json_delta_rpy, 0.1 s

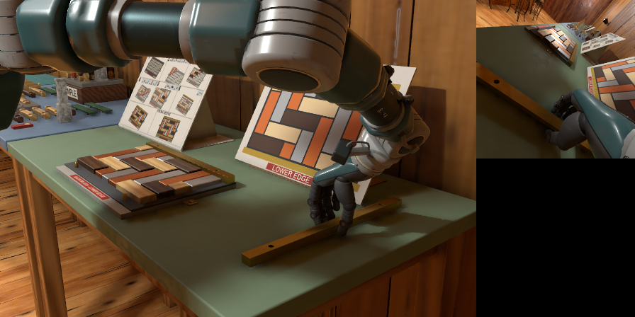R 403 -457 866, 1 2 -100, 42 91 2, 34, tips 15 22 125, 21 71 126, 4 71 125, -13 71 122, -27 74 109. Base. Camera -379 -698 1232, 84 46 -29, 47 -88 -2

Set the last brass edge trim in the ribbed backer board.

{"arm": {"grip": 0.23}}
